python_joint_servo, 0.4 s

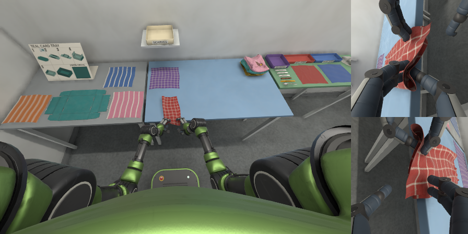R joints -10 -5 89 23 -80 -13, 505 -46 752, 61 51 -61, 71 -1 71, 63, tips 0 -41 146, 12 40 147, -12 39 147. L joints -13 -8 90 22 -62 -20, 525 34 772, 75 -53 -40, -47 1 -88, 0, tips 0 6 143, 12 -7 145, -12 -8 145. Torso joints 646. Base. Camera 97 -3 1634, 48 -2 -88, -4 -100 0
right.servo_j([-0.179, -0.084, 1.551, 0.402, -1.389, -0.235])
right.gripper.move(0.063)
right.move_thumb(0.000, -0.041, 0.146)
right.move_index(0.012, 0.040, 0.147)
right.move_middle(-0.012, 0.039, 0.147)
left.servo_j([-0.222, -0.143, 1.569, 0.382, -1.076, -0.349])
left.gripper.move(0.000)
left.move_thumb(0.000, 0.006, 0.143)
left.move_index(0.012, -0.007, 0.145)
left.move_middle(-0.012, -0.008, 0.145)
torso.move(0.646)
base.move(0.000, 0.000, 0.000)

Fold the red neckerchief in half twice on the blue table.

right.servo_j([-0.177, -0.069, 1.519, 0.404, -1.375, -0.244])
right.gripper.move(0.064)
right.move_index(0.012, 0.039, 0.147)
right.move_middle(-0.012, 0.040, 0.147)
left.servo_j([-0.221, -0.141, 1.576, 0.381, -1.085, -0.346])
left.move_thumb(0.000, -0.008, 0.136)
left.move_index(0.012, 0.004, 0.140)
left.move_middle(-0.012, 0.004, 0.140)
